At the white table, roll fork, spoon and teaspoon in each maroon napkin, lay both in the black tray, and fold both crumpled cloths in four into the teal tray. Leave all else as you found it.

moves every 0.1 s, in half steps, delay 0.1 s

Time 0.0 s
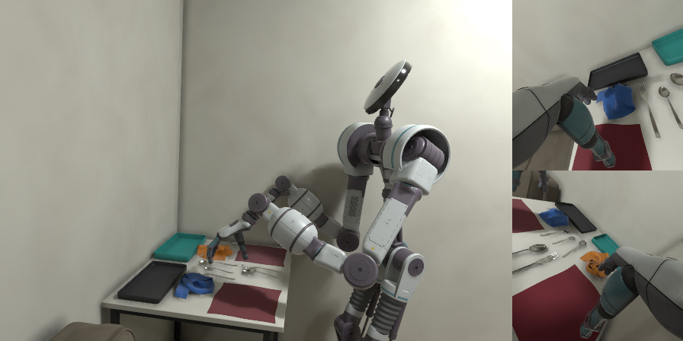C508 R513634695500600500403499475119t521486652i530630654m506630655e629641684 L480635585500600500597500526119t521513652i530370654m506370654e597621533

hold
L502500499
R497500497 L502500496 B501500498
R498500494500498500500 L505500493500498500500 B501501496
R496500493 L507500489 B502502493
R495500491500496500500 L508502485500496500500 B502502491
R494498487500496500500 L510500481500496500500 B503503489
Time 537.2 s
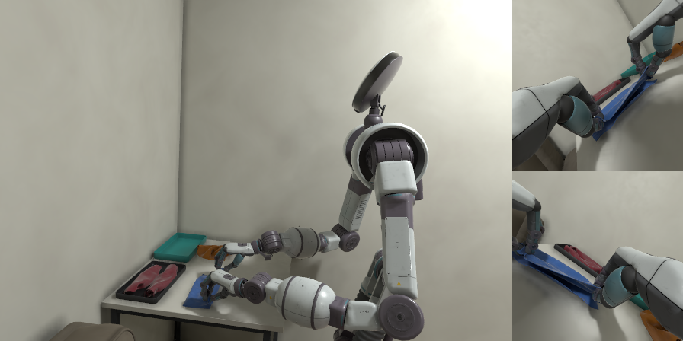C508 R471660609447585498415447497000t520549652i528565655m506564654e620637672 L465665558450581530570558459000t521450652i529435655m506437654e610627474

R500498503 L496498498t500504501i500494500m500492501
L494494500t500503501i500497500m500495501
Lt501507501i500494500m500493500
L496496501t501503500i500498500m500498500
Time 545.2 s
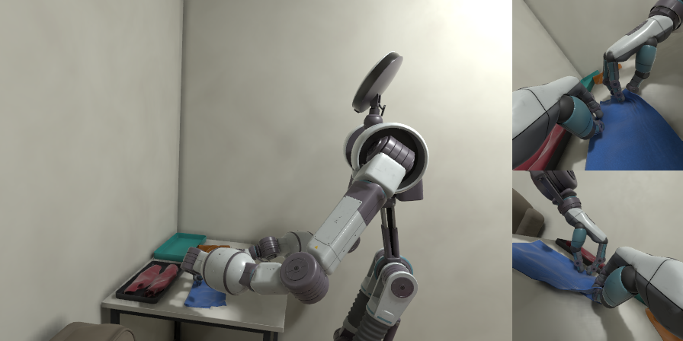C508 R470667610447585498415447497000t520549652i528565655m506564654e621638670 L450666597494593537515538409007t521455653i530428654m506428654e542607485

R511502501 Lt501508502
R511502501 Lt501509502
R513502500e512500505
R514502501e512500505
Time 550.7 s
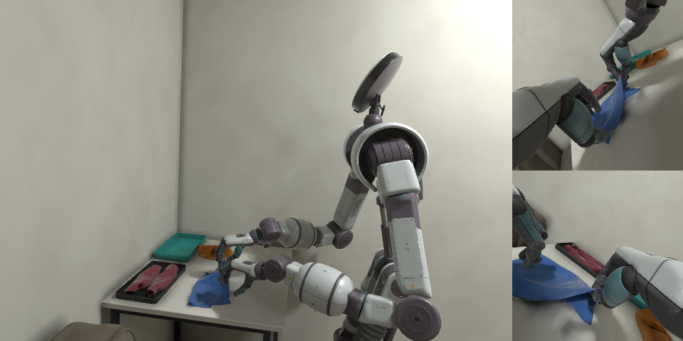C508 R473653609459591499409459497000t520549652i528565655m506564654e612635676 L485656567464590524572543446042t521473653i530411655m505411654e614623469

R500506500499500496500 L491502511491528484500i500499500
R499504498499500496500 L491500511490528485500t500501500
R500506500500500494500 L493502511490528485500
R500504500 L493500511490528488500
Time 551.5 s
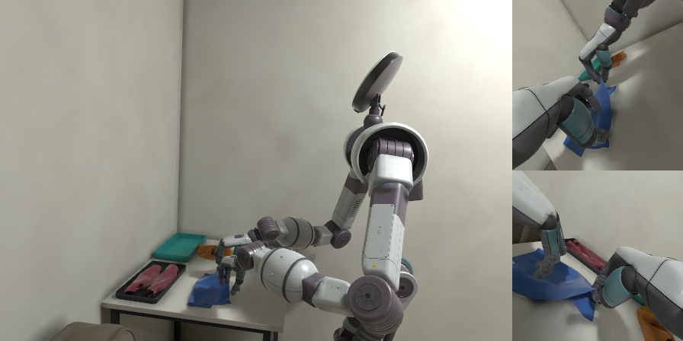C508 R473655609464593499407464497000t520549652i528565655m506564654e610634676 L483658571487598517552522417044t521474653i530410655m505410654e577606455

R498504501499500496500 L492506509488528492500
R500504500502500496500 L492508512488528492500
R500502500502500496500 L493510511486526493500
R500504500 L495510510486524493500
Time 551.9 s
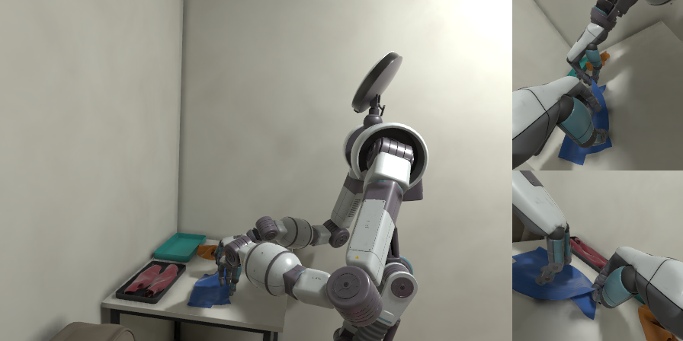C508 R473656609467594500406467497000t520549652i528565655m506564654e608634677 L482660572495599510534511407044t521474653i530410655m505410654e565603458

R498504501500500497500 L497508508490520495500
L497506505493514495500
R499500498499500498500 L498502504497508497500
hold
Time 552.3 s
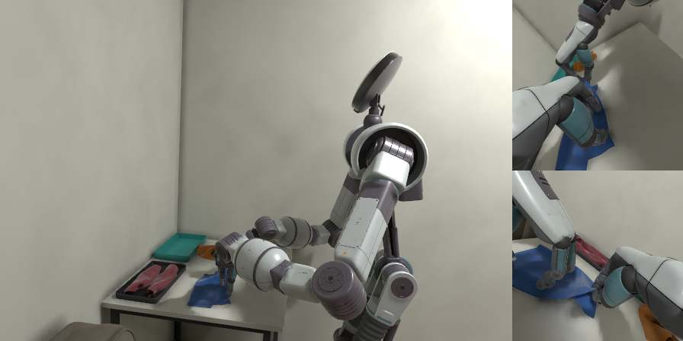C508 R473656609469595500405469497000t520549652i528565655m506564654e608634677 L481661574499600504522504403044t521474653i530410655m505410654e559602461

hold
hold
L500500500
L500510500
L500526500
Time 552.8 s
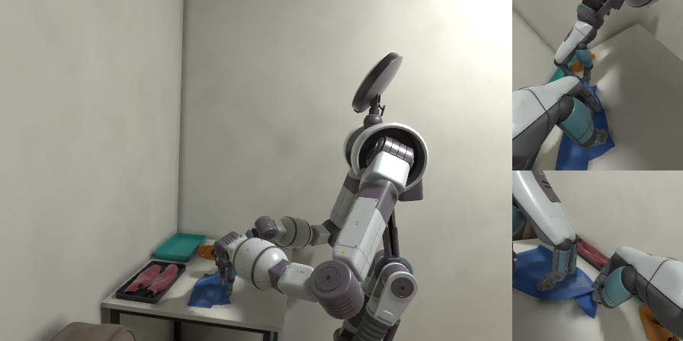C508 R473656609469595499405469497000t520549652i528565655m506564654e607634677 L481662574500600504521504402044t521474653i530410655m505410654e559602461

L502536499
L502534499
L499524498
hold
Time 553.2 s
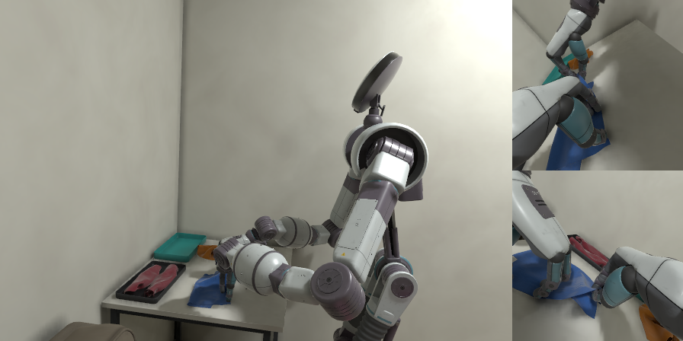C508 R473656609469595499405469497000t520549652i528565655m506564654e607634677 L481667574500600504521504402044t522474653i530410655m505410654e560604462

hold
hold
hold
hold
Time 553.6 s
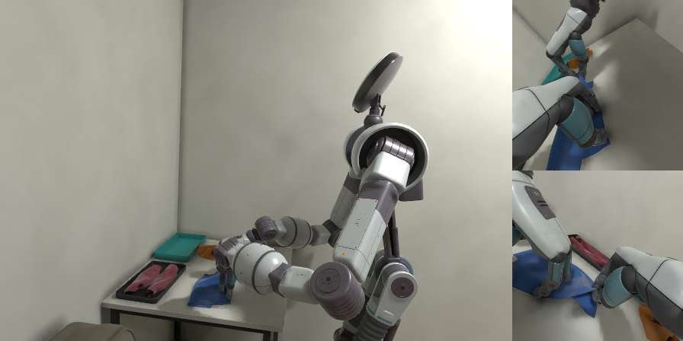C508 R473657609469595499405469497000t520549652i528565655m506564654e608634677 L482667574500600503521503402044t522474653i530410655m505410654e559604463

L500508500
hold
L500506500
hold
Lt499501500
hold
Lt499499500i500501500m500502500
Lt500496500i500502500m500501500
Lt500492499i500505499m500502499
Lt501487498i500507499m500503499
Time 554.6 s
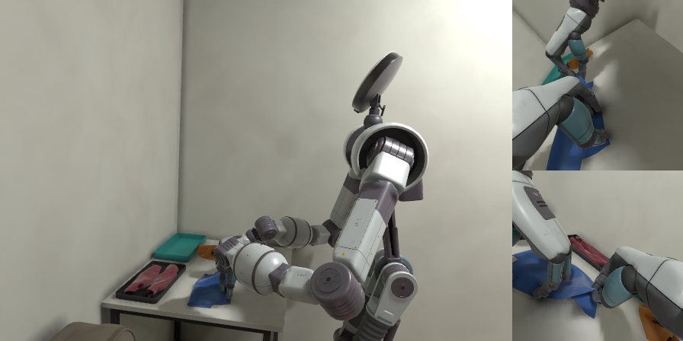C508 R473656609469595499405469497000t520549652i528565655m506564654e607634677 L482667574500600503521503402043t521474653i530411655m505411654e560604463

Lt501486498i500507499m500504499
L498506501t501489498i500506499
L498506501t500495499m500503500
Lt500500501i500501500
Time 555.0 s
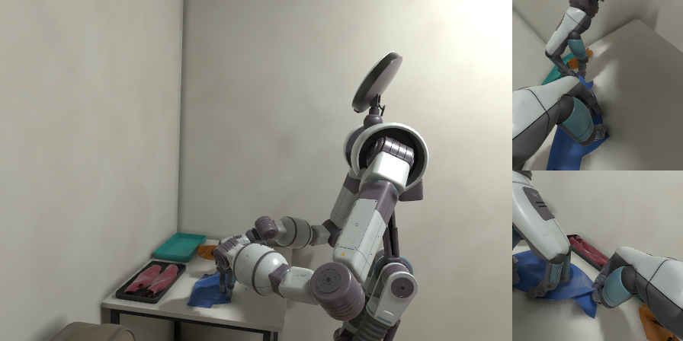C508 R473656609469595499405469497000t520549652i528565655m506564654e607634677 L481668574500600504521504402024t522461651i530419653m506414653e560604463

Lt499503502i500499501
Li500498501
Lt499506501i500497501m500500501
L500506500t499507501
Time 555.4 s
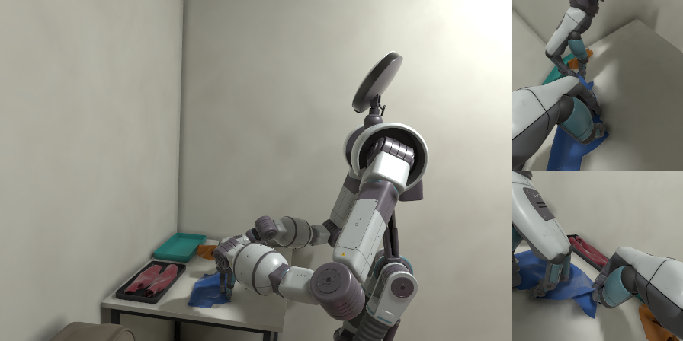C508 R473656609469595499405469497000t520549652i528565655m506564654e607634677 L481667574500600504521504402024t522461652i530418654m506416654e560604463

hold
Lt499505501i500501500m500502500
R500500500 L499508498t500501501m500501500
Lt500498500i500503499m500502499
Lt500496499i500504499
L500508500t500492498i500507498m500503499
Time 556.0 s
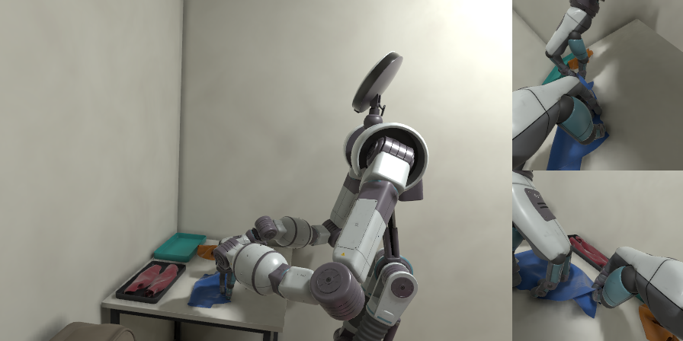C508 R473656609469595499405469497000t520549652i528565655m506564654e608634677 L481667574500600504521504402023t522461652i530419654m506417654e560604463

Lt500491498m500503499
Lt500490498i500506499m500504499
Lt501492498i500505499
Lt500494499m500503500
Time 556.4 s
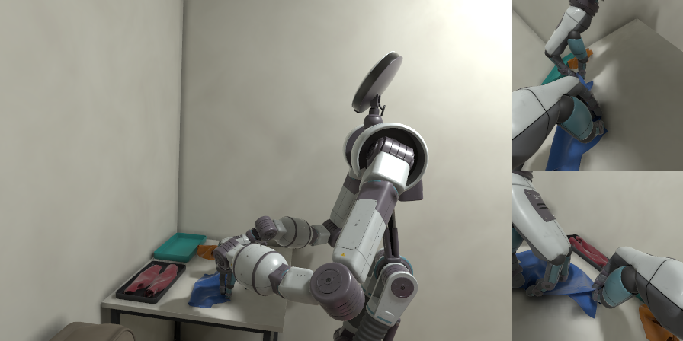C508 R473656609469595499405469497000t520549652i528565655m506564654e608634677 L481668574500600504521504402009t522452650i530426652m506421653e560604463

Lt500497500
Lt500501501i500500501
Lt499504502i500499501
Lt499506502i500498501m500500501
R500500500 L500498497t499506502i500497501
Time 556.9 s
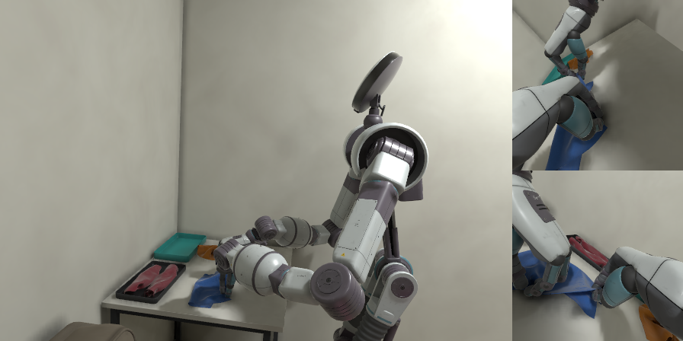C508 R473656609469595499405469497000t520549652i528565655m506564654e607634677 L481668574500600505521505402004t523450650i530428652m506423653e560605463

R500498500 L500486497t499509502i500495501m500498501
R499494498 L502474496500498500500t499512503i500493502m500496501
R497490500 L505468496504494502500t500512502i500492502m500494501
R500488500 L510472497508486503500t500508501i500496501m500497501
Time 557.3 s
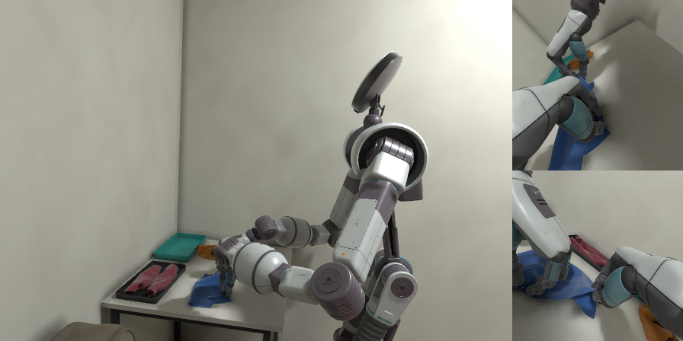C508 R472655609469595499405469497000t520549652i528565655m506564654e607634677 L482664574499600505522505403018t521460653i530422654m506421654e561603461

R500490500 L513480500514480507500t500506500i500496500m500496500
R500490500 L515484503516476507500t500502500i500499500m500499500
R499490498 L517486504516476507500t500503500i500497500m500497500
R499490498 L515488505518476509500
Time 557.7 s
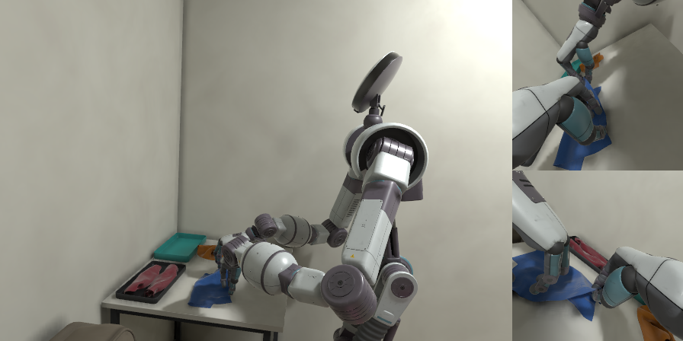C508 R472653609469595499405469497000t520549652i528565655m506564654e606633677 L484659574493599515538516409030t521467653i530417655m506417654e570604456

R499490498 L516490507518476509500t500503500i500497500m500497500
R500490500 L518494509518476509500
R500490500 L516496510518474509500t500503500i500497500m500498500
R500490500 L513500510516474510500
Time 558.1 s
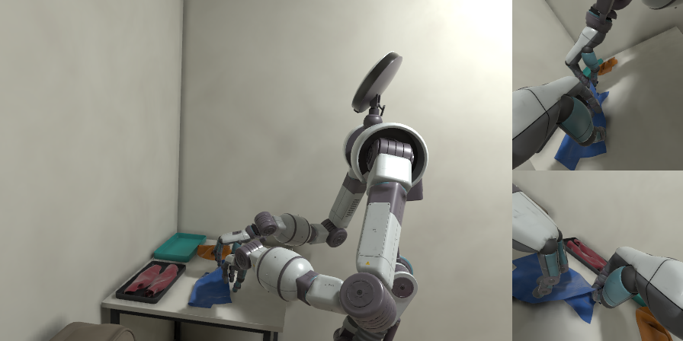C508 R472651609469595499405469497000t520549652i528565655m506564654e605633677 L487658576485596524550528418035t521469653i530414655m505414654e583609456

R499490498 L512500508515476511500i500499500
R499490498 L511502509513476512500
R499490498 L511504509512476514500
R499488498 L512506511513474515500
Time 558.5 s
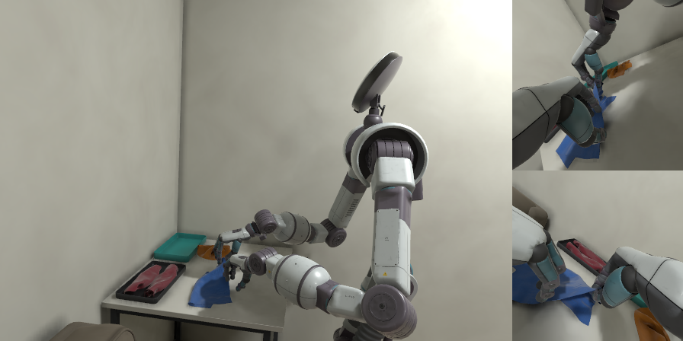C508 R472649608469595499405469497000t520549652i528565655m506564654e604633676 L488658578473591531561540432038t521471653i530413655m505413655e601619463

R498488501 L512506511511474517500
R498490501 L512508511510476515500
R498492501 L509510511510478512500
R499492498 L505510509509480511500
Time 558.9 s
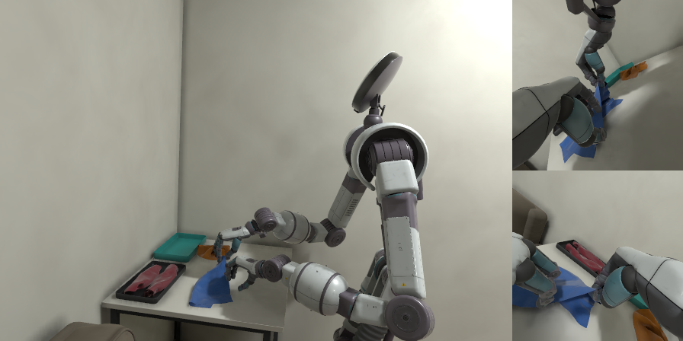C508 R471646609469595499405469497000t520549652i528565655m506564654e603633676 L490658580459585532567552447038t521471653i530413655m505413655e621629479

R499494498 L504510507508484509500
L504506505504488507500
L503504503
hold
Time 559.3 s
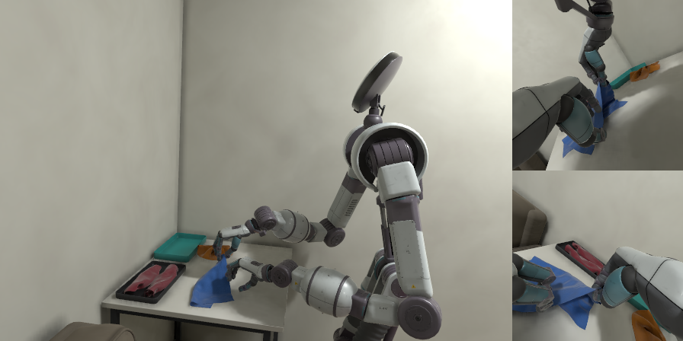C508 R471645608469595499405469497000t520549652i528565655m506564654e603633676 L491660581451581532569558457038t521471653i530413655m505413655e631633490

hold
hold
hold
hold
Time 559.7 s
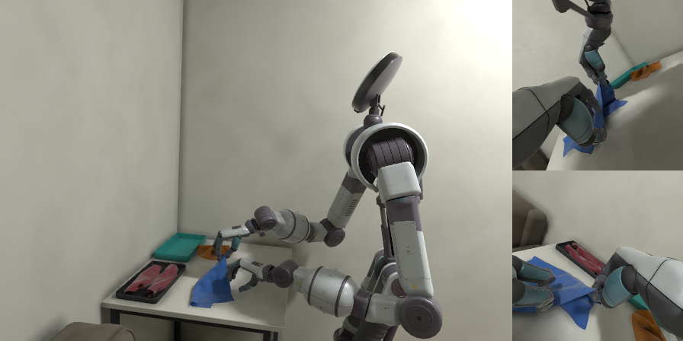C508 R471645608469595499405469497000t520549652i528565655m506564654e603633676 L490660581451581531569558457038t521471653i530413655m505413655e631633491

R498500501500498494500 L499500508501492502500
R497500500501496489500 L500502513501486502500
R498498501501496492500 L502504514e522510542
Le490496482
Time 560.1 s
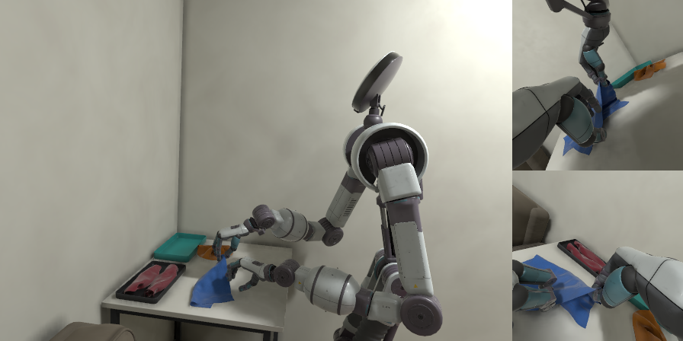C508 R471645608473596499404473495000t520549652i528565655m506564654e600632677 L491660583448581529571559461038t521471653i530413655m505413655e636635499

L499500498500498500500e471488451
L500500497e467486446
L502500499500500500500e466486445
Le465486446
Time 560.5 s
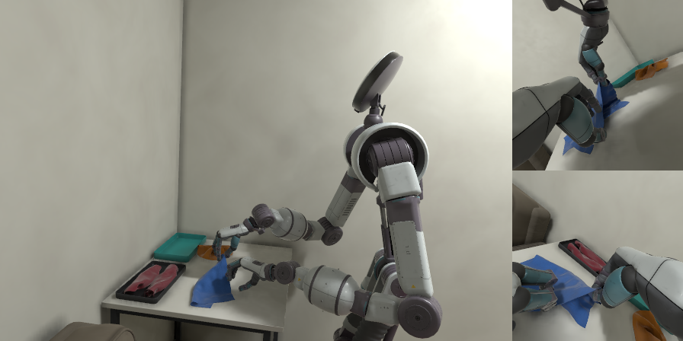C508 R471645608474596499404474495000t520549652i528565655m506564654e600632677 L490660583448581528571559462038t521471653i530413655m505413655e629632489

Re495498507 Le462484449
Le459482448
L500500500e456478448
R499502498500498497500 L501504502t500501500i500499500m500499500e463482460
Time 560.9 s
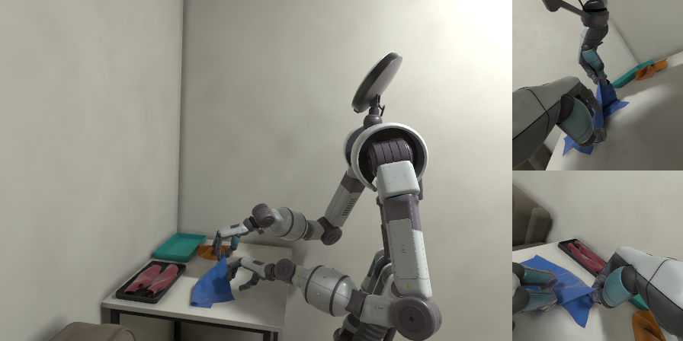C508 R471645608474596499404474495000t520549652i528565655m506564654e600631678 L490660583448581528571559462038t521471653i530413655m505413655e621629479

R497498500501496492500 L496502511501488502500e505512525
R496500501500492482500 L494506521501476502500
R494500502502492477500 L490508525500468503500
R493494504502492480500 L483504520501468504500e560538635
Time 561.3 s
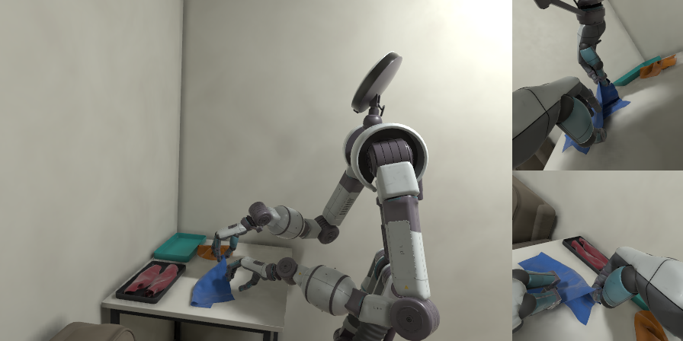C508 R471645608484599499402484490000t520549652i528565655m506564654e593629679 L489661586443580521575560473040t521472653i530412655m505412655e627634492

R496500501501492483500 L476510515500468503500e536528614
R496500498500494487500 L469510510498470501500e507522589
R497500500501498492500 L465506509500476500500e482516560
L465504506500484500500e465510527
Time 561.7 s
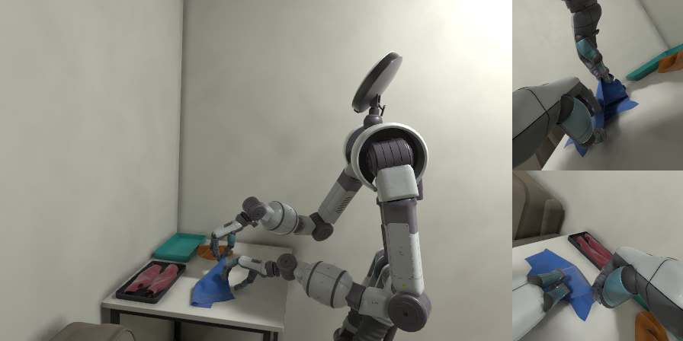C508 R470645609493600499401493487000t520549652i528565655m506564654e588627679 L482663588439579509578561490040t521472653i530412655m505412655e630639510

L466500503e454504495
L471502496e459502485
L475500492e470500489
L484502493e482500494
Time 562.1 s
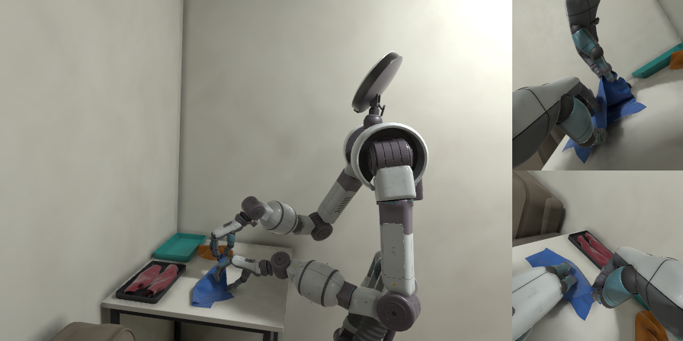C508 R470645608493600499401493487000t520549652i528565655m506564654e588627680 L476663587439579507579561491040t521472653i530412655m505412655e622639509

L490498498500500500500e490500498
Le497500500
R500500500 L500498500
hold
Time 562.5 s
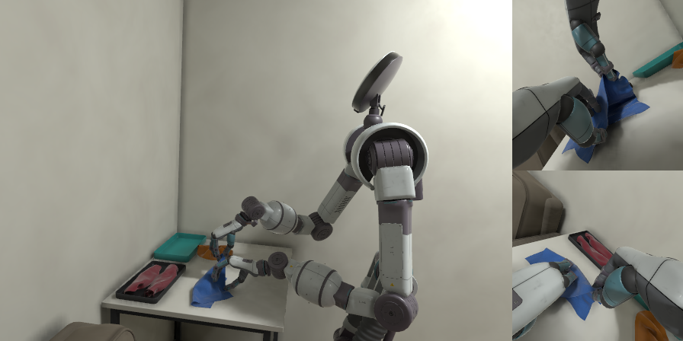C508 R470645609493600499401493487000t520549652i528565655m506564654e588627680 L475663587439579507579561491040t521472653i530412655m505412655e621639509

hold
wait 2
L499500498
hold
hold
